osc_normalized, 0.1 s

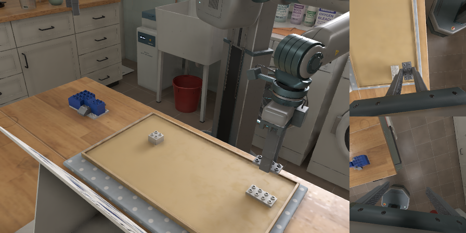R 654 -150 1114, 0 0 -100, 0 -100 0, 128. L 393 728 939, 1 0 -100, -89 -45 -1, 31. Base. Camera 847 1099 1390, -40 -75 -53, -89 45 4

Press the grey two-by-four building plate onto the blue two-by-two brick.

[0.000, 0.000, 0.000, 0.000, 0.000, 0.000, -1.00, 0.073, -0.125, 0.013, -0.004, 0.002, 0.102, 0.72, 0.000, 0.000, 0.000]
